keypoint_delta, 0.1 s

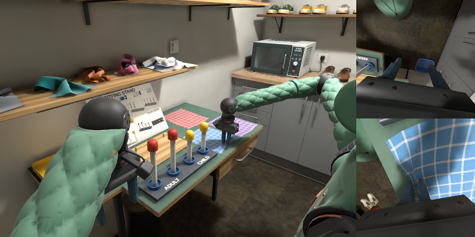R 257 632 1070, 1 100 0, -74 1 67, 17. L -132 382 370, 0 100 0, -68 0 -74, 71. Base. Camera 645, 0 42 91, 100 0 0

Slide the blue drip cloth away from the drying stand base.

R498502502496500503504500497 L500500500 B500500500
